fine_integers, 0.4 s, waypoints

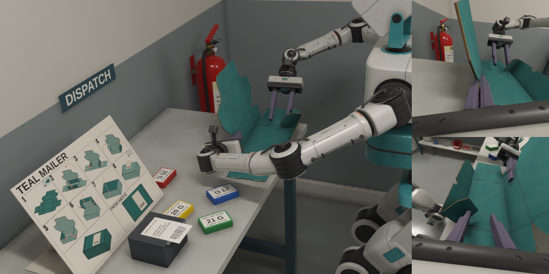R 478 -76 846, -7 76 -64, 100 9 0, 50. L 567 114 853, 4 -98 -17, -97 -8 24, 2. Base. Camera -100 1562 1698, 43 -78 -47, -90 -44 -9
47821,-7564,84591,-16147,-17678,-7564,5004,56690,11372,85342,14816,-11041,9882,249,0,0,0

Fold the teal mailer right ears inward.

53172,-16437,84143,-16094,-17643,-7627,20,56680,11453,84920,14871,-10982,9845,41,4,-4,4
